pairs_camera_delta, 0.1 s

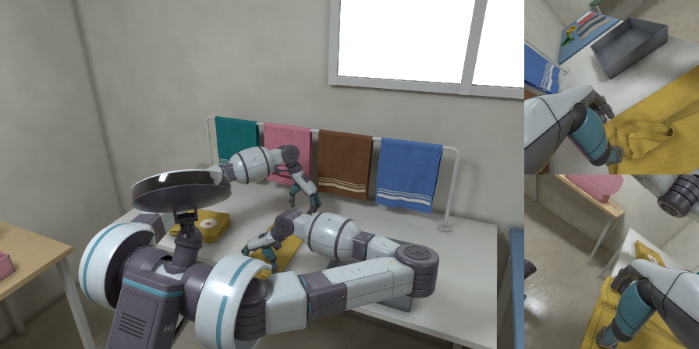R -6 352 1526, 5 89 45, -88 -17 43, 93, tips 21 2 153, 30 114 154, 6 115 154. L 174 147 1778, -13 85 52, -88 -33 34, 61, tips 21 -17 153, 30 -98 154, 6 -98 154. Base. Camera 1816, -4 -90 -44

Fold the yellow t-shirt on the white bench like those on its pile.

R: position x=+0 y=+0 z=+0 grip=-1 thumb thumb_x=+0 thumb_y=+1 thumb_z=+0 index index_x=+0 index_y=+0 index_z=+0 middle middle_x=+0 middle_y=+0 middle_z=+0 | L: position x=-3 y=-5 z=+18 rotation rx=-1.3 ry=+1.2 rz=-2.3 grip=-9 thumb thumb_x=+0 thumb_y=-4 thumb_z=+0 index index_x=+0 index_y=+5 index_z=+0 middle middle_x=+0 middle_y=+5 middle_z=+0 | base forward=+0 left=+0 turn_left=+0.0
